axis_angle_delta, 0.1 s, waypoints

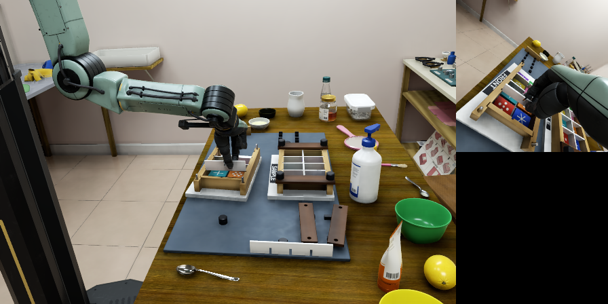R 463 -6 90, 6 7 -100, 38 92 8, 0, tips 19 46 148, 31 65 150, 8 64 150, -13 51 67. Base. Camera 306 -961 577, 14 89 -43, 98 -19 -7

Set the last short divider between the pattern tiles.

position: -0.1 0.0 -0.4; rotation: -0.16 0.77 0.62 0.5; thumb: 0.0 1.1 -0.3; index: -0.1 -0.6 -0.2; middle: 0.0 -0.5 -0.2; ring: 0.0 0.0 0.0
base: 0.0 0.0 0.0
